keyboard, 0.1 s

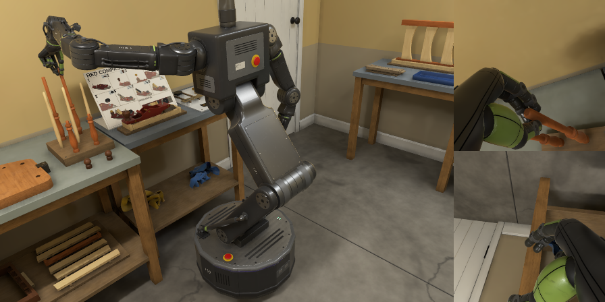R 143 945 1728, -13 -4 99, -20 98 2, 70, tips 15 5 124, 24 89 125, 6 90 126, -10 40 66, -22 39 60. L -743 352 1450, 2 100 3, 87 0 -49, 3, tips 15 -36 124, 24 -59 126, 6 -50 124, -10 -43 56, -22 -42 51. Base. Camera 1443, -3 48 88, 100 7 0

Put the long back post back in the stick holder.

R> x1 L> f2 x3
